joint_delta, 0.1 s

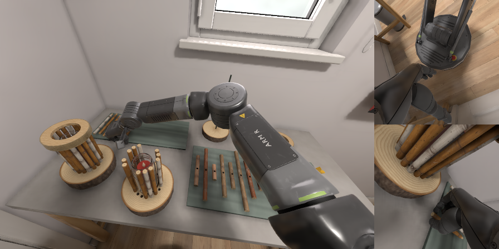R joints 107 11 -114 72 88 -33 1, 634 42 800, 23 -12 -97, 47 88 0, 7, tips 15 31 125, 15 62 126, 6 44 74, -10 40 66, -21 39 60. L joints 12 62 -43 138 51 -85 -54, 220 263 639, 16 45 -88, 38 79 48, 96, tips 15 12 123, 21 -106 124, 4 -106 125, -13 -107 122, -28 -104 102. Torso joints 181. Base. Head -24 32. Camera 159 -35 1271, 67 -35 -65, -40 -91 7

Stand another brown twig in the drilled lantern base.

R505498489502508508502493t500506500i501493500m500500500r500500500l500500500 L499499499498499501499500 T501 B500500500
